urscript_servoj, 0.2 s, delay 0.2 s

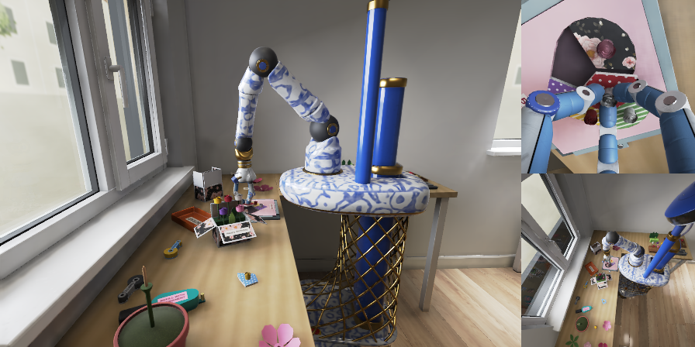R joints -30 42 -35 134 64 27 -13, 375 2 45, -3 3 -100, 69 -73 -4, 10, tips 0 -13 145, 12 7 145, -11 6 145. Torso joints 553. Base. Camera 176 1044 445, 13 -96 -26, -99 -13 -2
servoj([-0.5315, 0.7244, -0.6038, 2.3304, 1.1257, 0.4647, -0.2248])
rq_move(237)
set_thumb([0.000, -0.013, 0.145])
set_index([0.012, 0.007, 0.145])
set_middle([-0.011, 0.006, 0.145])
set_torso([0.553])
set_base([0.000, 0.000, 0.0000])

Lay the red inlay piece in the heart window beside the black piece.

servoj([-0.5143, 0.7328, -0.5845, 2.3267, 1.1418, 0.4547, -0.2508])
rq_move(255)
set_thumb([0.000, 0.004, 0.136])
set_index([-0.009, -0.006, 0.129])
set_middle([0.011, -0.006, 0.129])
set_base([0.000, 0.000, 0.0001])
